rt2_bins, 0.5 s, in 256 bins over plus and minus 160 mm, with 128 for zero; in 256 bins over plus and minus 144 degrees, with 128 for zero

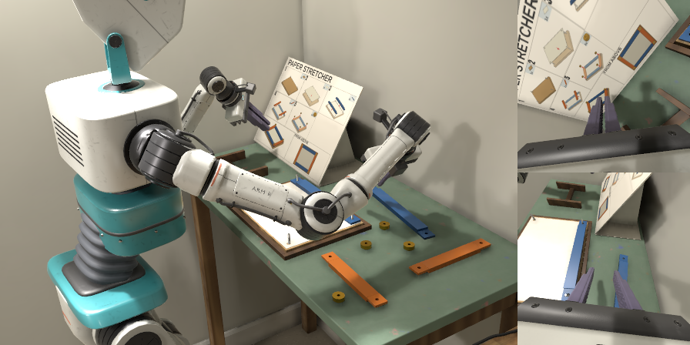R 591 -227 83, 13 62 -78, 98 -19 1, 46. L 575 214 122, 68 11 -72, -55 -57 -61, 6. Base. Camera -365 -1206 771, 49 76 -43, 82 -56 -7

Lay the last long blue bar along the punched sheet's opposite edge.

0 168 105 110 126 129 125 163 128 128 128 128 128 128 239 128 128 128
